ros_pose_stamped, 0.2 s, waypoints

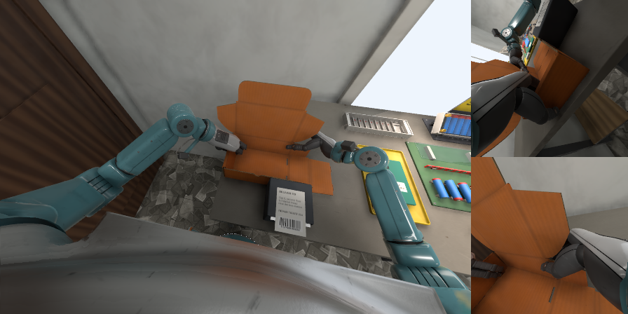R 495 -106 854, -14 86 -49, 99 10 -10, 0, tips 15 39 124, 23 51 124, 3 51 125. L 452 91 823, 34 -4 -94, 1 100 -4, 17, tips 16 -36 123, 21 -68 125, 4 -68 124. Base. Camera 150 13 1304, 50 10 -86, 20 -98 0
right_pose: {position: {x: 0.4946, y: -0.1064, z: 0.8539}, orientation: {x: -0.596, y: -0.625, z: -0.305, w: 0.403}}
right_gripper: {position: 0.0000}
right_thumb: {thumb_x: 0.0146, thumb_y: 0.0394, thumb_z: 0.1235}
right_index: {index_x: 0.0230, index_y: 0.0515, index_z: 0.1244}
right_middle: {middle_x: 0.0033, middle_y: 0.0505, middle_z: 0.1249}
left_pose: {position: {x: 0.4523, y: 0.0909, z: 0.8228}, orientation: {x: 0.000, y: 0.984, z: -0.021, w: 0.175}}
left_gripper: {position: 0.0173}
left_thumb: {thumb_x: 0.0163, thumb_y: -0.0358, thumb_z: 0.1226}
left_index: {index_x: 0.0207, index_y: -0.0684, index_z: 0.1246}
left_middle: {middle_x: 0.0043, middle_y: -0.0678, middle_z: 0.1241}
base: {forward: 0.0000, left: 0.0000, turn_left: 0.000}

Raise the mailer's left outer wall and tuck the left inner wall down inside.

right_pose: {position: {x: 0.4935, y: -0.1059, z: 0.8510}, orientation: {x: -0.596, y: -0.625, z: -0.302, w: 0.404}}
right_thumb: {thumb_x: 0.0139, thumb_y: 0.0714, thumb_z: 0.1065}
right_index: {index_x: 0.0201, index_y: 0.0384, index_z: 0.1183}
right_middle: {middle_x: 0.0059, middle_y: 0.0331, middle_z: 0.1141}
left_pose: {position: {x: 0.4535, y: 0.0937, z: 0.8210}, orientation: {x: -0.001, y: 0.985, z: -0.017, w: 0.174}}
left_gripper: {position: 0.0000}
left_thumb: {thumb_x: 0.0173, thumb_y: -0.0505, thumb_z: 0.1172}
left_index: {index_x: 0.0208, index_y: -0.0549, index_z: 0.1216}
left_middle: {middle_x: 0.0044, middle_y: -0.0624, middle_z: 0.1230}
base: {forward: 0.0001, left: 0.0000, turn_left: 0.000}
